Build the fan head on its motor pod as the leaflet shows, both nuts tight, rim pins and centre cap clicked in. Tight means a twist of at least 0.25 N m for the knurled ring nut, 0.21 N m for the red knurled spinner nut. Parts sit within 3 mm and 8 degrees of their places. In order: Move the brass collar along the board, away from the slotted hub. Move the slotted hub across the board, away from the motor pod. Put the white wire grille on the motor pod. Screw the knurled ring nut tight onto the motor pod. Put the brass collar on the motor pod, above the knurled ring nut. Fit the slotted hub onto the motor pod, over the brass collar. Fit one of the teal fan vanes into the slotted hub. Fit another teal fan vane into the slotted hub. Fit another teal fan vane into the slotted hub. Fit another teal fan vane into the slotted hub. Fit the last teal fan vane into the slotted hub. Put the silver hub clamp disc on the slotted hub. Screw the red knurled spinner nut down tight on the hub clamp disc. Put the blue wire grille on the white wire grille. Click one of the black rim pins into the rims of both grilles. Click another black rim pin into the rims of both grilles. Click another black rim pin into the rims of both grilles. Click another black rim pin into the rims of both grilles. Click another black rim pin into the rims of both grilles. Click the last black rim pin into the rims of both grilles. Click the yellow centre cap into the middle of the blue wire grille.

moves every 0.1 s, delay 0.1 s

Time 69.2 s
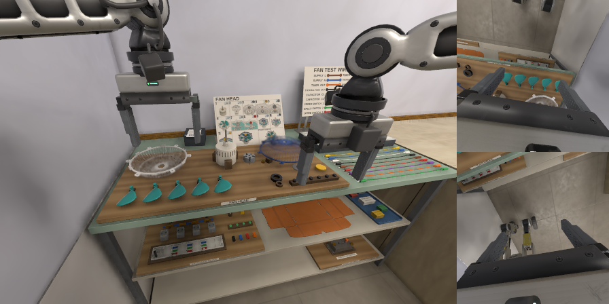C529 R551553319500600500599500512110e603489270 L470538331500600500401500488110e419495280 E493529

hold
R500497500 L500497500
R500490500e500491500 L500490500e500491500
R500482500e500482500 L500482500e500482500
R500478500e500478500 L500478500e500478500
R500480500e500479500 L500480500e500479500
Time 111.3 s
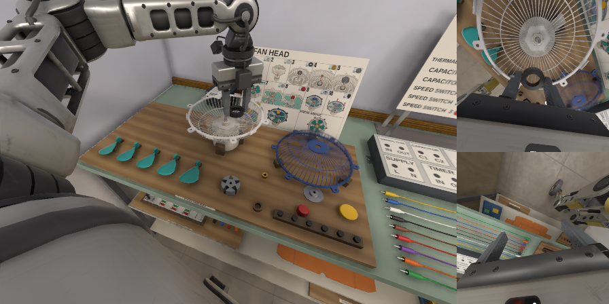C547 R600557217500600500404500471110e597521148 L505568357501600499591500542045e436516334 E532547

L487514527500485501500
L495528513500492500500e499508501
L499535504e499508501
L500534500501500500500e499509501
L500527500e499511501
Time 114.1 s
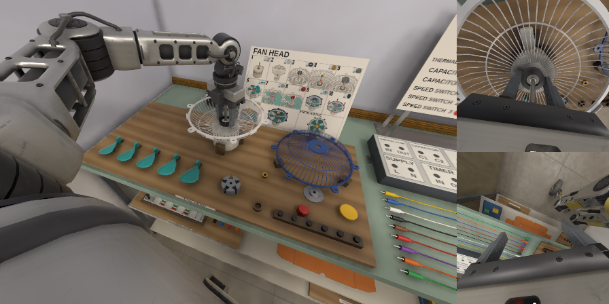C547 R600557217500600500404500471110e597521148 L499588369500600500566500424045e436524335 E532547

L501502500500556500500
L501501500500557500500
L501501500500557500500e500500500
L501501500500557500500
L501501500500557500500
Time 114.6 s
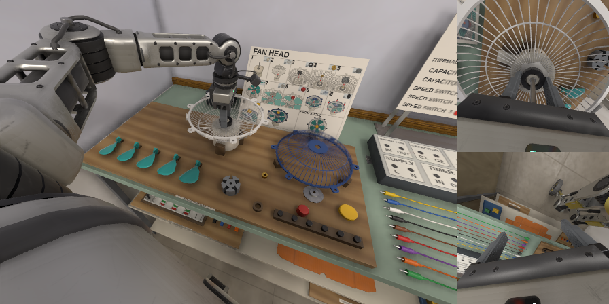C547 R600557217500600500404500471110e597522148 L499589369500600500469500405045e436526335 E532547

L501501500500556500500
L501501499500556500500
L501501499500556500500e500499500
L501501499500557500500
L501501499500557500500
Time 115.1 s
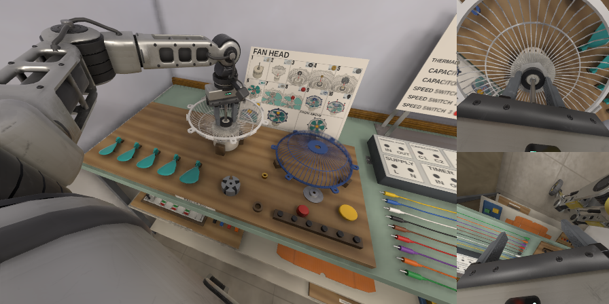C547 R600558217500600500404500471110e597521148 L499589369500600500402500479045e436527335 E532547

L501501499500556500500
L501501499500555500500
L501501499500549500500
L501501499500541500500e501497500
L501501499500524500500
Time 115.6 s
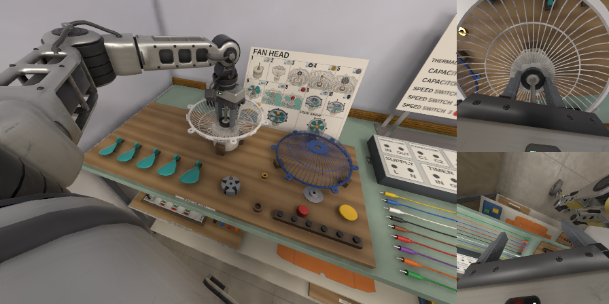C547 R600558217500600500404500471110e597521148 L499589369500600500427500568045e435527335 E532547

L501501499500509500500
hold
hold
L501501499500499500510
hold
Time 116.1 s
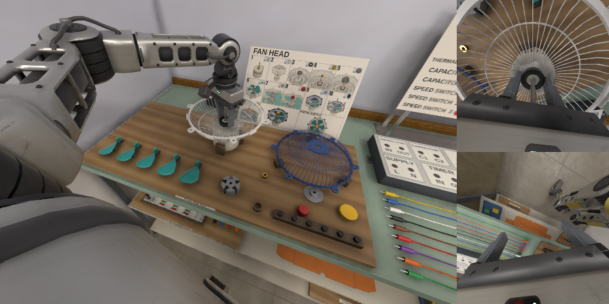C547 R600557217500600500404500471110e597521148 L499589369500600500438500578048e436526335 E532547

hold
L499500500500500500500
L499500500500497500500
L500499501500484500500
L500499501499468500500
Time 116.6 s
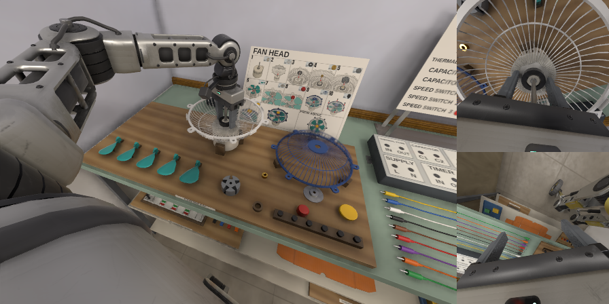C547 R600557217500600500404500471110e597521148 L499589369500600500434500575055e435526335 E532547

L500499500499454500500
L500500500500447500500
L500500500500444500500
L500500500500443500500
L500500500500443500500e500498500
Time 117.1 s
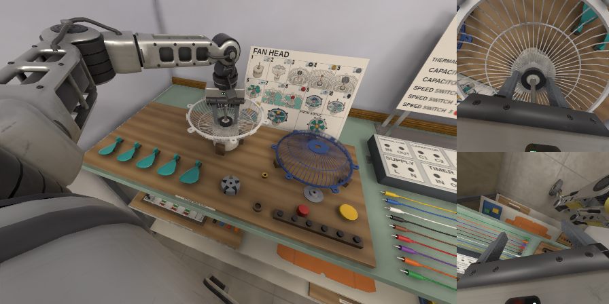C547 R600557217500600500404500471110e597521148 L499589369500600500400500495055e436526335 E532547

L500500500500443500500
L501500500500443500500
L500500500500443500500
L500500500500443500500e501495500
L500500500500443500500
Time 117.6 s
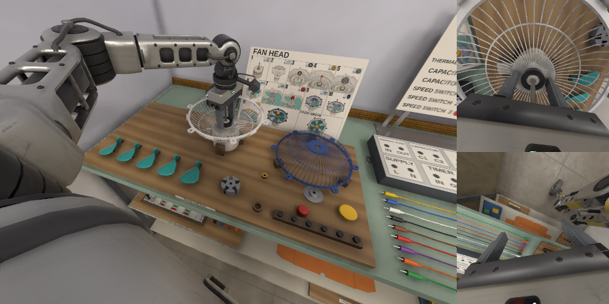C547 R600558217500600500404500471110e597521148 L499589369500600500455500411055e436526335 E532547

L500500500500443500500
L500500500500443500500
L500500500500444500500
L500500500500444500500
L499500500500443500500
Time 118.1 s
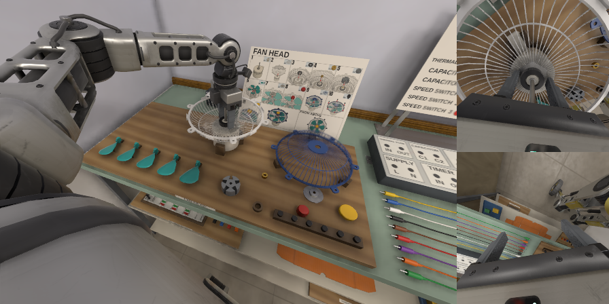C547 R600557217500600500404500471110e597521148 L499589369500600500555500416055e436525335 E532547

L499500500500443500500e501495500
L500500500500443500500
L501500500500443500500
L501500500500443500500
L500500500500443500500
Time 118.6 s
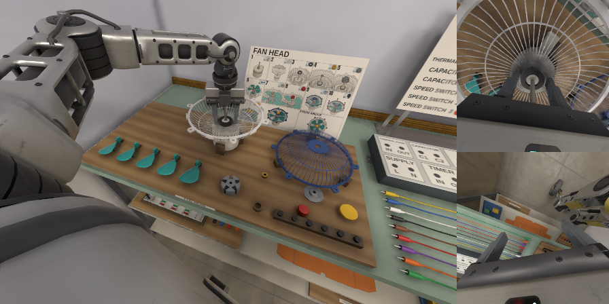C547 R600557217500600500404500471110e597521148 L499589369500600500600500507055e436524335 E532547

L500500500499443500500
L500500500499444500500
L500500500500450500500
L500500500500459501460e501497500
L500500500500476500460
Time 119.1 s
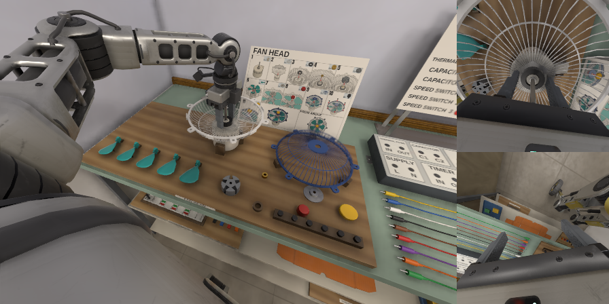C547 R600557217500600500404500471110e597521148 L499589369500600500550500587055e436524335 E532547

L500500500500492500460
L500500500500499500490
L500500500500503500490
L500500500500517500490
L500500500500532500500
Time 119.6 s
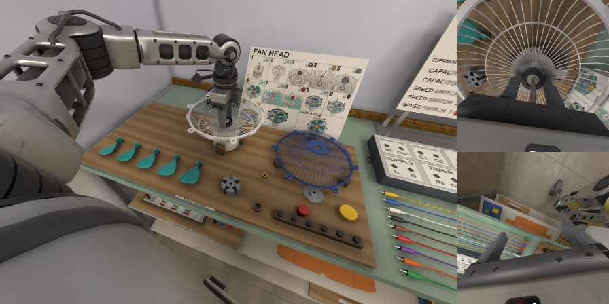C547 R600558217500600500404500471110e597521148 L499589369500600500541500591045e436524335 E532547

L500500500500545500500
L500500500500553500500
L500500500500557500500e501498500
L500500500500557500500
L501500500500557500500
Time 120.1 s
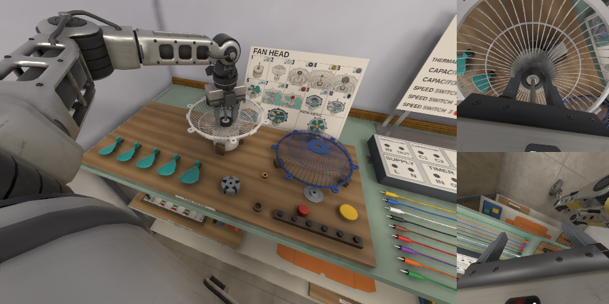C547 R600557217500600500404500471110e597521148 L499589369500600500597500524045e436524335 E532547

L501500500500557499500
L501500500500557499500
L501500500500557500500
L501500500500557500500e500500500
L501500500500557499500
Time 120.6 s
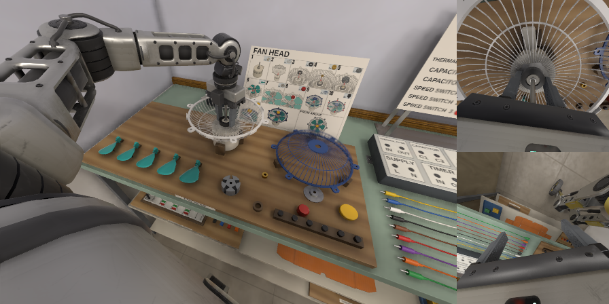C547 R600557217500600500404500471110e597521148 L499589369500600500569500428045e436525335 E532547

L501500500500557500500
L501500500500557500500
L501500500499557500500
L501500499499557500500e501498500
L501500499500557500500
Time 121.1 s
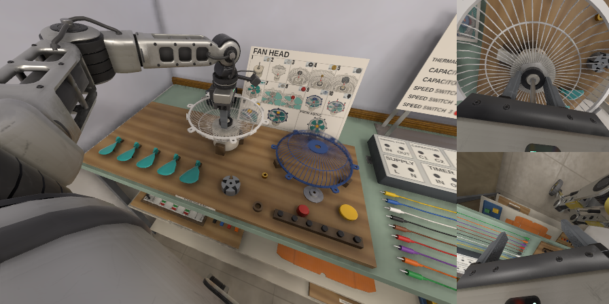C547 R600557217500600500404500471110e597521148 L499589369500600500472500404045e436526335 E532547

L501500499499557500500
L501500499499558500500
L501500499500558500500
L501500499499557500500
L501500499499557500500e501498500
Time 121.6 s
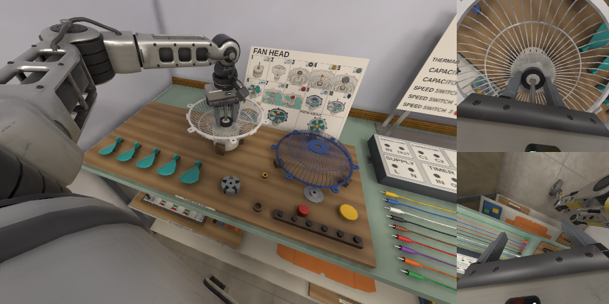C547 R600557217500600500404500471110e597521148 L499589369500600500402500478045e436526335 E532547

L501500499500557500500
L501500499500556500500
L500500499500550500500
L500500499500541500500
L500500499500524500500
